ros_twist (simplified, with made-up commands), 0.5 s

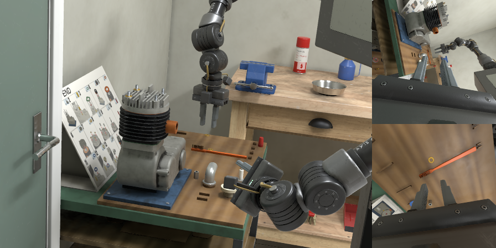R 327 -440 920, 0 0 -100, -68 73 0, 30. L 536 224 1031, 1 -100 -9, -53 -8 84, 30. Base. Camera 1110 1360 1542, -35 -89 -31, -94 34 8

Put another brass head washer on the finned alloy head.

right_twist: {linear: {x: -0.049, y: -0.038, z: -0.105}, angular: {x: 0.00, y: 0.00, z: 0.00}}
right_gripper: {position: 0.030}
left_twist: {linear: {x: 0.000, y: 0.000, z: 0.000}, angular: {x: 0.00, y: 0.00, z: 0.00}}
left_gripper: {position: 0.030}
cmd_vel: {linear: {x: 0.000, y: 0.000}, angular: {z: 0.000}}
